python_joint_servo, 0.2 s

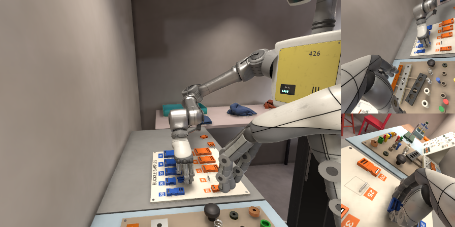R joints 48 47 -67 111 65 -48 -6, 562 -68 828, 0 1 -100, 25 97 1, 26, tips 15 27 134, 27 69 135, 8 70 135, -12 47 60. L joints 59 85 -54 111 109 -55 -24, 602 343 1066, 0 0 -100, -50 86 0, 104, tips 9 10 133, 25 -112 135, 6 -113 135, -11 -113 131. Torso joints 751. Base. Camera 789 488 1224, -29 -93 -23, -95 30 -4
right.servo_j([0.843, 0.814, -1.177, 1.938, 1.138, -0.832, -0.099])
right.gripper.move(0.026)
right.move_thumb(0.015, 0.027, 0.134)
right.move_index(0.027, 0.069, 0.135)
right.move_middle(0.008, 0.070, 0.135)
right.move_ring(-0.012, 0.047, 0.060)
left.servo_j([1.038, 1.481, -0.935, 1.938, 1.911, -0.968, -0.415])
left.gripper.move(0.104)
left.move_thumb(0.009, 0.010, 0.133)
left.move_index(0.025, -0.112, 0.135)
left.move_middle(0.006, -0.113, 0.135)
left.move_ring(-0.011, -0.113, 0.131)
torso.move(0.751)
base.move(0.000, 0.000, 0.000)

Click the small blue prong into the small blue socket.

right.servo_j([0.846, 0.806, -1.178, 1.916, 1.146, -0.827, -0.111])
right.gripper.move(0.011)
right.move_thumb(0.021, 0.071, 0.114)
right.move_index(0.023, 0.047, 0.126)
right.move_middle(0.006, 0.048, 0.125)
right.move_ring(-0.011, 0.046, 0.060)
